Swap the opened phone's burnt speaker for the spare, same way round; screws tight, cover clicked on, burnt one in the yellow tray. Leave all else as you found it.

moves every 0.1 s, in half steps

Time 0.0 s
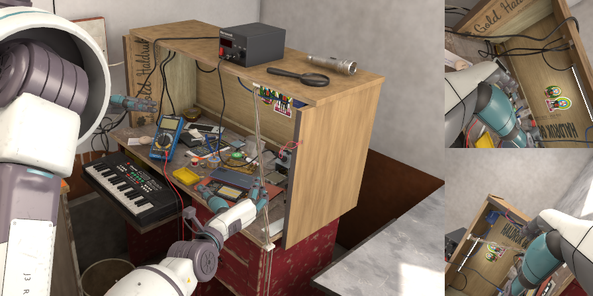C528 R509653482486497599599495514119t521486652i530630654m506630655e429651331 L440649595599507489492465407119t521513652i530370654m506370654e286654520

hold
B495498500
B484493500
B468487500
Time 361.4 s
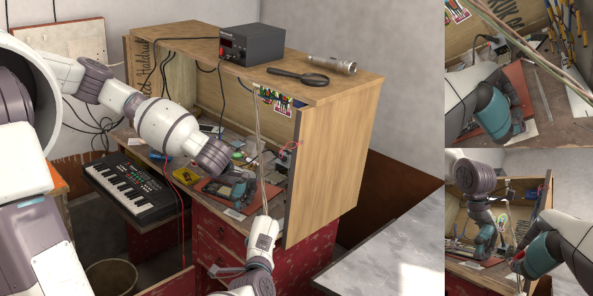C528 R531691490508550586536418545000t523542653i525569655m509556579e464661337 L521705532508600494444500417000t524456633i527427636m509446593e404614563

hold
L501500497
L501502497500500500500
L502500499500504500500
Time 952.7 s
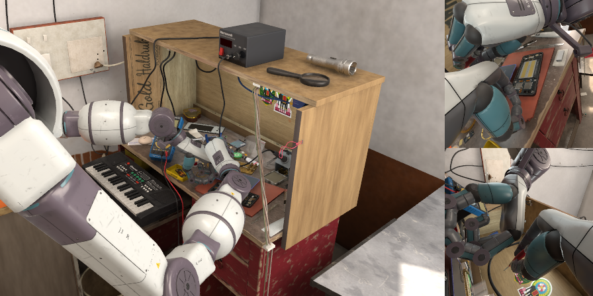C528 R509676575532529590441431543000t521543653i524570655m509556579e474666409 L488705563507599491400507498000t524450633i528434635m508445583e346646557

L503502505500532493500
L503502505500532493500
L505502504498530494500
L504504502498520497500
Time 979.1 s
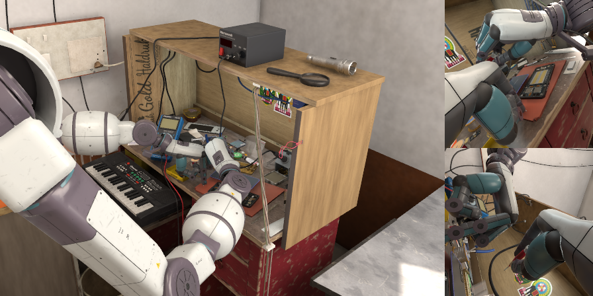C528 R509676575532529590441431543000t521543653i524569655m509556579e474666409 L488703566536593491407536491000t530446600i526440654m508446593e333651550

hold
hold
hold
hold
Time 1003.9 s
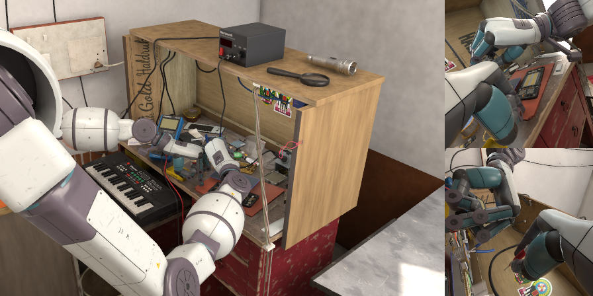C528 R509676575532529590441431543000t521543653i524570655m509556579e474666409 L486703563536593487407536502000t530446600i526441653m508446593e332647554

hold
hold
hold
hold
L499498498
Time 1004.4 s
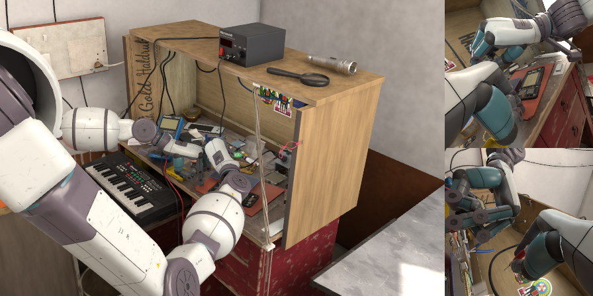C528 R509676575532529590441431543000t521543653i524570655m509556579e474666409 L486703563536593487407536502000t530446600i526441653m508446593e332647554

L498496497
L496490493
L495486492
L496488493
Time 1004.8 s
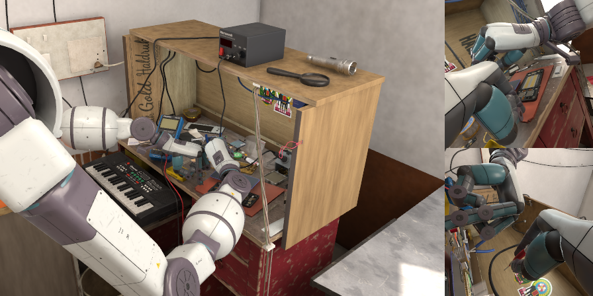C528 R509676575532529590441431543000t521543653i524570655m509556579e474666409 L485700562536593487407536502000t530446600i526441653m508446593e331647554

hold
L500500500
hold
hold
hold
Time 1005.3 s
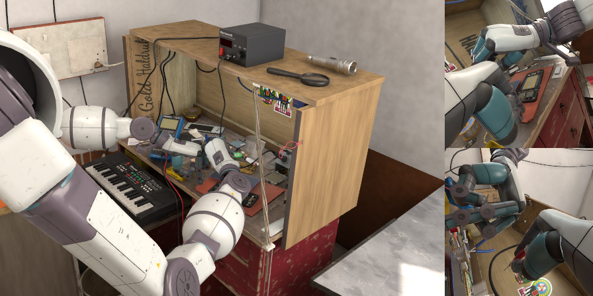C528 R509676575532529590441431543000t521543653i524570655m509556579e474666409 L485700562536593487407536502000t530446600i526441653m508446593e331647554

hold
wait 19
L508500512
L514500525
L519500533
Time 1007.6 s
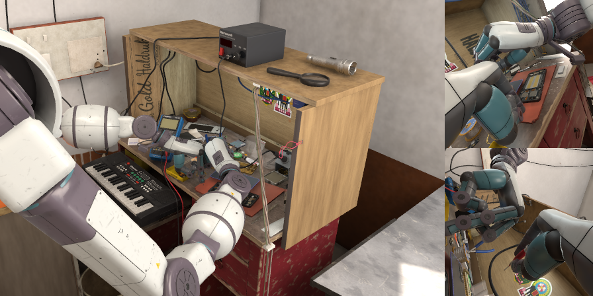C528 R509676575532529590441431543000t521543653i524570655m509556579e474666409 L486700565536593487407536502000t530446600i526441653m508446593e333646555

L518502531
L510500520
L503500508
hold
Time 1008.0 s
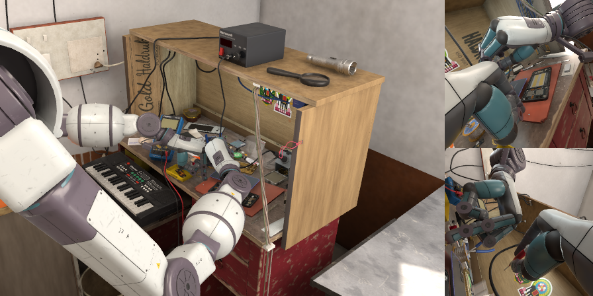C528 R509676575532529590441431543000t521543653i524570655m509556579e474666409 L488700568535593487407536503000t530446600i526441653m508446593e336646556

hold
hold
hold
L498500494499500510500
L492500488500500519500
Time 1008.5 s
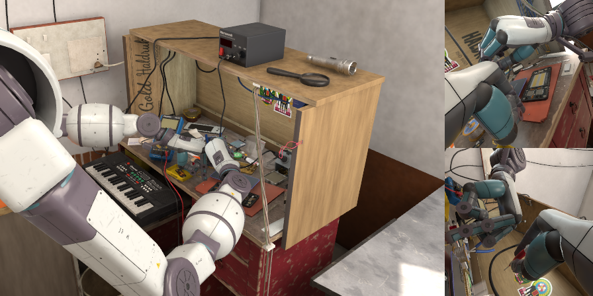C528 R509676575532529590441431543000t521543653i524570655m509556579e474666409 L488701568533593487406534502000t530446600i526441653m508446593e336646556

L485498484
L477504484
L481510489
L490508495
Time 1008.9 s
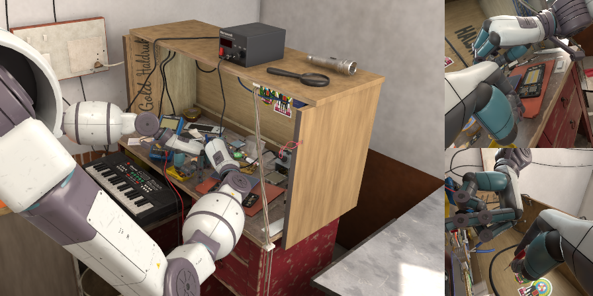C528 R509676575532529590441431543000t521543653i524570655m509556579e474666409 L484701565528595487404528503000t530446600i526441653m508446593e334645557

L497508499
L500508500
L502506499
hold
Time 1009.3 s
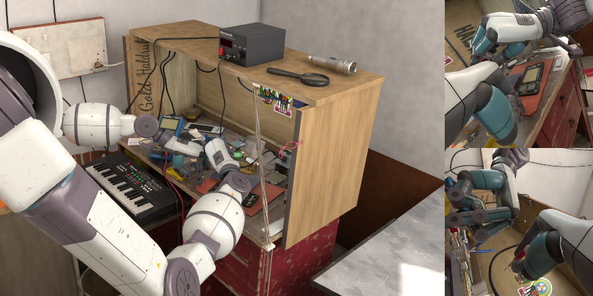C528 R509676575532529590441431543000t521543653i524570655m509556579e474666409 L484703565528595487404528502000t530446600i526441653m508446593e334645556

L500500500
hold
hold
L503500501
L506502501
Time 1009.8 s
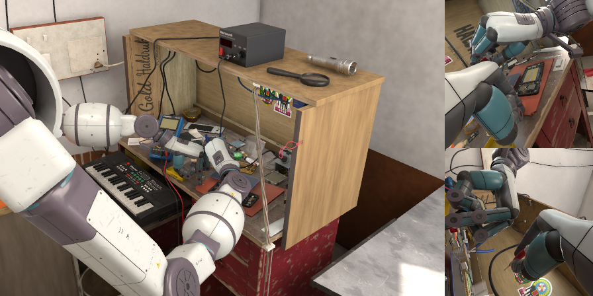C528 R509676575532529590441431543000t521543653i524570655m509556579e474666409 L484703565528595487404528503000t530446600i526441653m508446593e334645556

L506502501
L506500501
hold
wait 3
L503500501
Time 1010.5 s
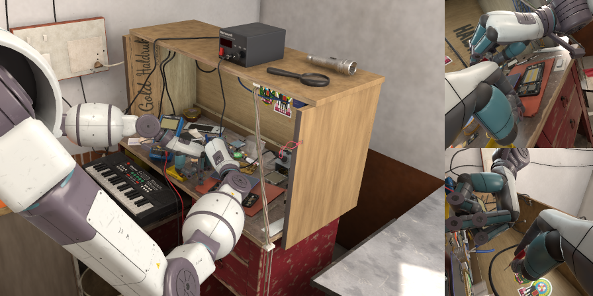C528 R509676575532529590441431543000t521543653i524570655m509556579e474666409 L485703565528595487404528503000t530446600i526441653m508446593e335645556

hold
hold
hold
hold
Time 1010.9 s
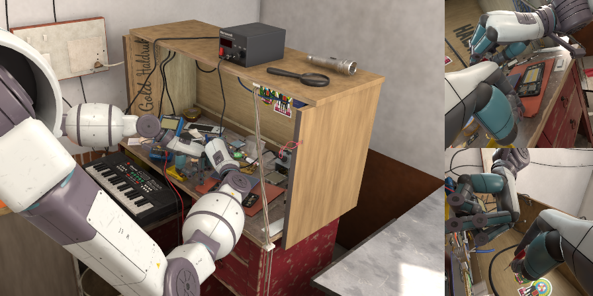C528 R509676575532529590441431543000t521543653i524570655m509556579e474666409 L486703565528595487404528503000t530446600i526441653m508446593e335645556

L501500502
L503500501
hold
hold
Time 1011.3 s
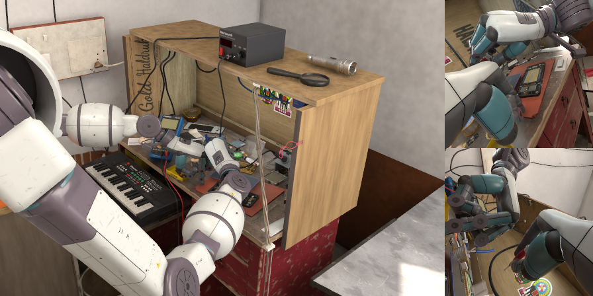C528 R509676575532529590441431543000t521543653i524570655m509556579e474666409 L486703566528595487404528503000t530446600i526441653m508446593e336645556

hold
L500500500
hold
hold
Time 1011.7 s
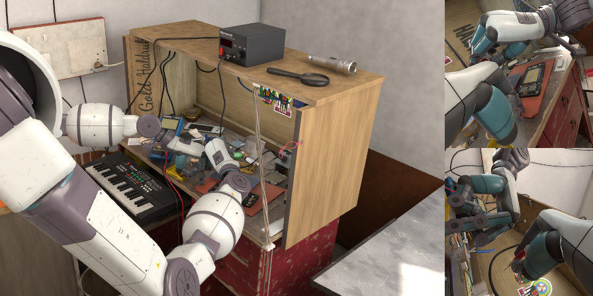C528 R509676575532529590441431543000t521543653i524570655m509556579e474666409 L486703566528595487404528503000t530446600i526441653m508446593e336645556

hold
hold
hold
hold
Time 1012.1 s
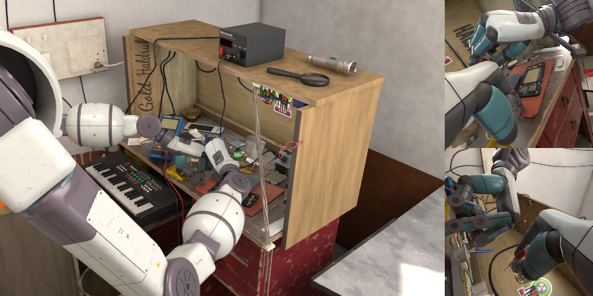C528 R509676575532529590441431543000t521543653i524570655m509556579e474666409 L486703566528595487404528503000t530446600i526441653m508446593e336645556

hold
hold
hold
hold
L497496499
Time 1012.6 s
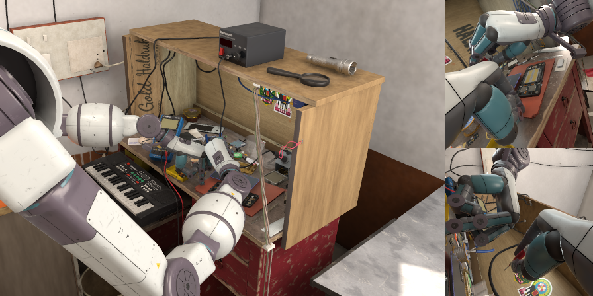C528 R509676575532529590441431543000t521543653i524570655m509556579e474666409 L486703566528595487404528503000t530446600i526441653m508446593e336645556

L497492499
L500488500
L510490501
L519492504
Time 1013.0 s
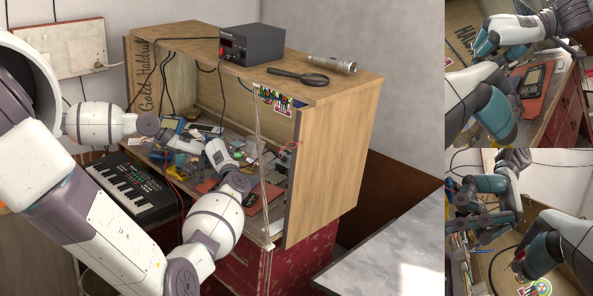C528 R509676575532529590441431543000t521543653i524570655m509556579e474666409 L486701566528595487404528503000t530446600i526441653m508446593e336645557

L525498505
L523500506
L517500504
hold
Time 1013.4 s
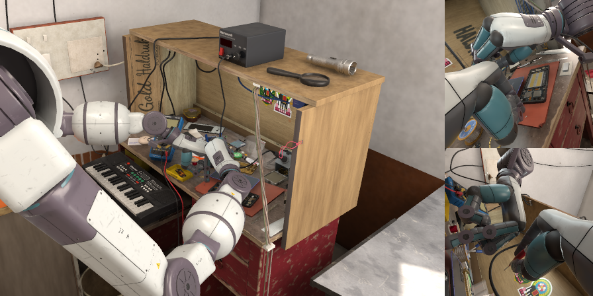C528 R509676575532529590441431543000t521543653i524570655m509556579e474666409 L491701567528595487404528503000t530446600i526441653m508446593e341645557

L500502500501500502500
hold
L500500500500500500500
hold
hold
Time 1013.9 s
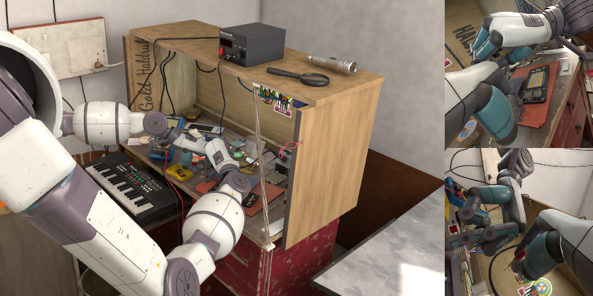C528 R509676575532529590441431543000t521543653i524570655m509556579e474666409 L491701567527595487404528503000t530446600i526441653m508446593e341645557

L491498497
L482498495
L475500495e473490506
L474502493
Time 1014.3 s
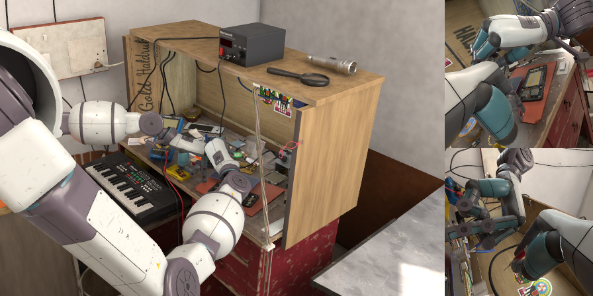C528 R509676575532529590441431543000t521543653i524570655m509556579e474666409 L487701566527595487404528503000t530446600i526441653m508446593e338645557

L482508498
L493512497
L500512500
L502508499
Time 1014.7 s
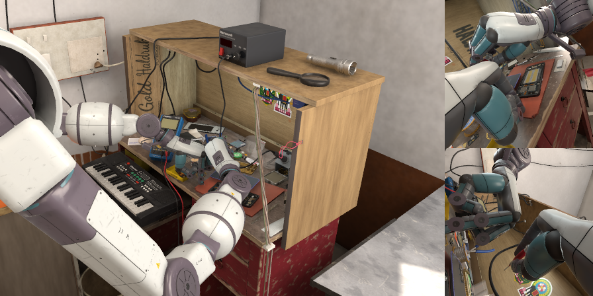C528 R509676575532529590441431543000t521543653i524570655m509556579e474666409 L486702565527595487404528503000t530446600i526441653m508446593e335644557

L502504499
L503502501
hold
L503500501
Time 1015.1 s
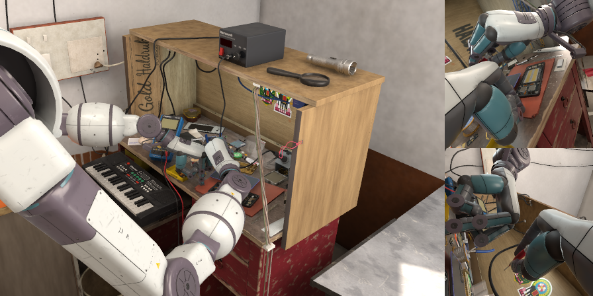C528 R509676575532529590441431543000t521543653i524570655m509556579e474666409 L486703565527595487404528503000t530446600i526441653m508446593e336645557

hold
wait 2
L502500499
hold
hold
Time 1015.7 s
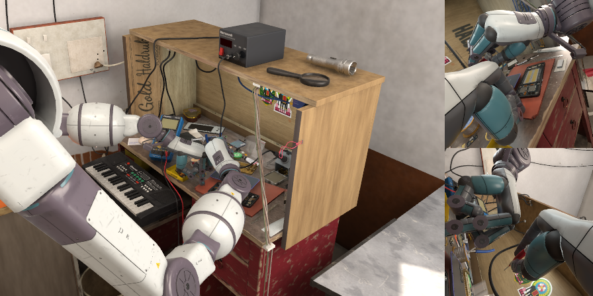C528 R509676575532529590441431543000t521543653i524570655m509556579e474666409 L486703565527595487404528503000t530446600i526441653m508446593e337645557

L501500502
hold
L503500501
hold
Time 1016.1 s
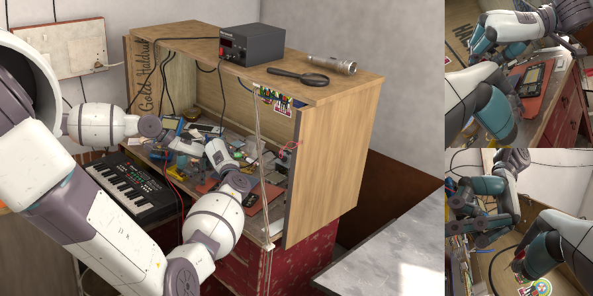C528 R509676575532529590441431543000t521543653i524570655m509556579e474666409 L487703565527595487404528503000t530446600i526441653m508446593e337645557

hold
hold
hold
hold
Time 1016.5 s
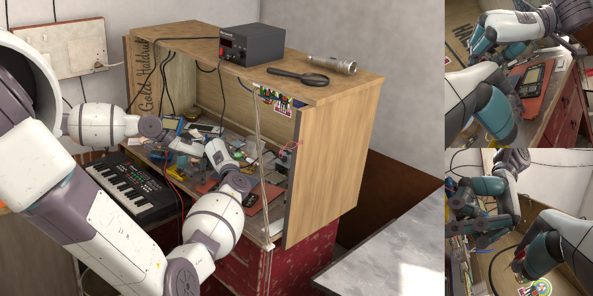C528 R509676575532529590441431543000t521543653i524570655m509556579e474666409 L487703565527595487404528503000t530446600i526441653m508446593e337645557

hold
hold
hold
hold
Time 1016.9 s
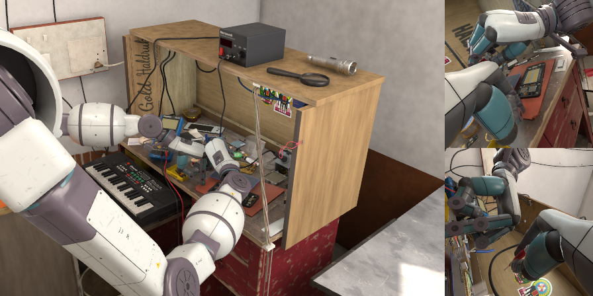C528 R509676575532529590441431543000t521543653i524570655m509556579e474666409 L487703565527595487404528503000t530446600i526441653m508446593e337645557

hold
hold
hold
hold
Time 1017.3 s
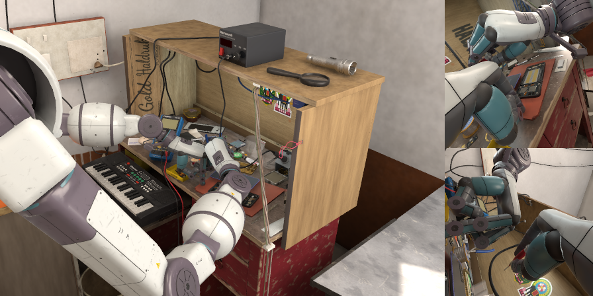C528 R509676575532529590441431543000t521543653i524570655m509556579e474666409 L487703565527595487404528503000t530446600i526441653m508446593e337645557

L499498498
L499496498
L499492498
L500488500
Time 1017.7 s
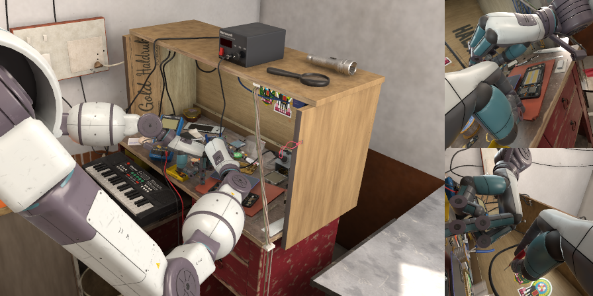C528 R509676575532529590441431543000t521543653i524570655m509556579e474666409 L487702565527595487404528503000t530446600i526441653m508446593e337645557

L509488503
L519492507
L524498508
L523502506
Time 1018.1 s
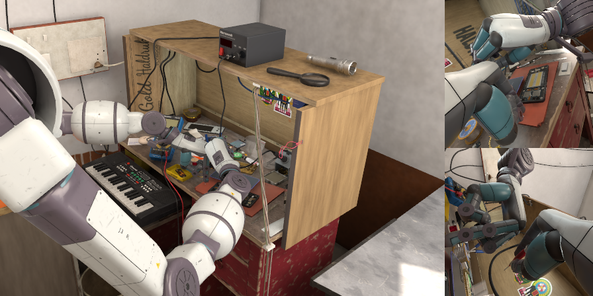C528 R509676575532529590441431543000t521543653i524570655m509556579e474666409 L490701566527595487404528503000t530446600i526441653m508446593e340645557

L514502503
hold
hold
hold
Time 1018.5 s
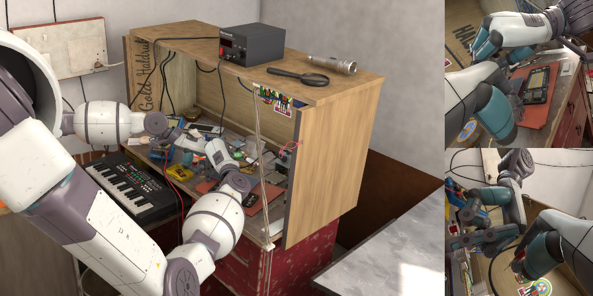C528 R509676575532529590441431543000t521543653i524570655m509556579e474666409 L491701567527595487404528503000t530446600i526441653m508446593e341645557

hold
L502506506
L500510512
L498510508
L498506504
